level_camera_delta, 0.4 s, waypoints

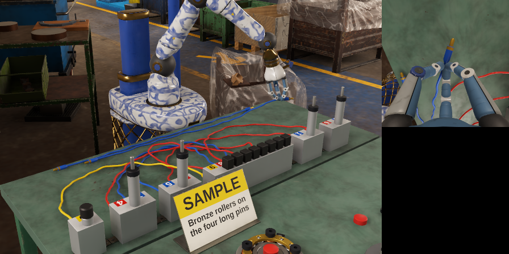R 371 674 1828, 27 96 1, -1 2 -100, 0, tips 0 -11 147, 6 4 148, -3 4 144. Base. Camera 764, 0 40 91, 100 1 0

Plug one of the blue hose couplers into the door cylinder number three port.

R523497461501533498526t500525484i471483474m522485482 B500500500
